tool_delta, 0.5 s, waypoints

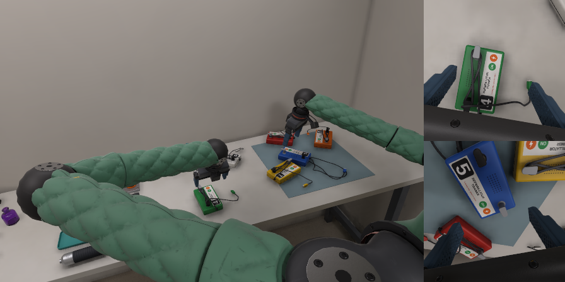R 298 735 1119, -17 98 13, -68 -3 -73, 93. L -66 738 875, -14 90 41, 95 1 32, 102. Camera 845, -4 54 84, 100 8 0

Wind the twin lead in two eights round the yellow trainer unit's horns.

R485496515499505480500 L506475513501503497500
